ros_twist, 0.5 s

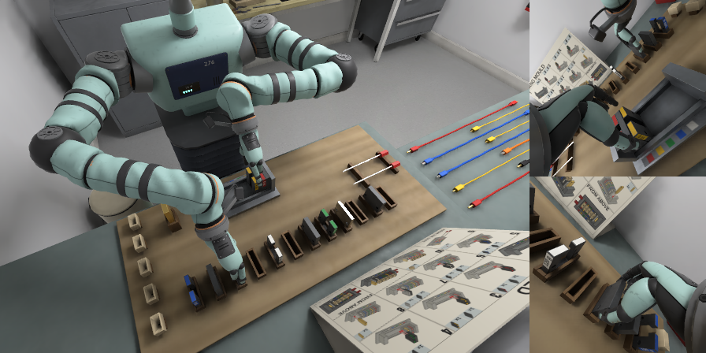R 674 -126 65, 0 0 -100, 100 0 0, 35, tips 13 7 104, 12 74 105, 5 37 61. L 481 11 101, 1 0 -100, -100 -1 -1, 46, tips 13 0 104, 13 -80 105, 5 -37 54. Camera 864 -145 646, -53 26 -81, 45 89 -1

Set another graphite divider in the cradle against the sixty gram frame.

right_twist: {linear: {x: 0.000, y: 0.000, z: 0.000}, angular: {x: 0.00, y: 0.00, z: 0.00}}
right_gripper: {position: 0.019}
right_thumb: {thumb_x: 0.000, thumb_y: 0.009, thumb_z: -0.002}
right_index: {index_x: 0.002, index_y: -0.014, index_z: -0.002}
right_middle: {middle_x: 0.000, middle_y: 0.000, middle_z: -0.008}
left_twist: {linear: {x: 0.173, y: 0.101, z: 0.046}, angular: {x: 0.00, y: 0.01, z: 0.00}}
left_gripper: {position: 0.053}
left_thumb: {thumb_x: 0.000, thumb_y: 0.000, thumb_z: 0.000}
left_index: {index_x: 0.000, index_y: 0.000, index_z: 0.000}
left_middle: {middle_x: 0.000, middle_y: 0.000, middle_z: 0.008}
